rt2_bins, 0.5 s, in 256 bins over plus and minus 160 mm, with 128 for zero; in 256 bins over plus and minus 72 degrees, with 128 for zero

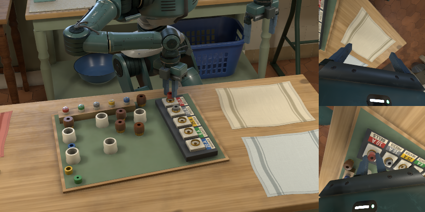R 367 -234 901, 0 0 -100, 94 34 0, 22. L 475 75 1072, 0 0 -100, 0 100 0, 110. Base. Camera 1545 -1116 1849, -67 48 -56, 59 81 -2

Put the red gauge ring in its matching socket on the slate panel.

0 128 127 121 128 128 128 226 128 128 128 128 128 128 0 128 128 128
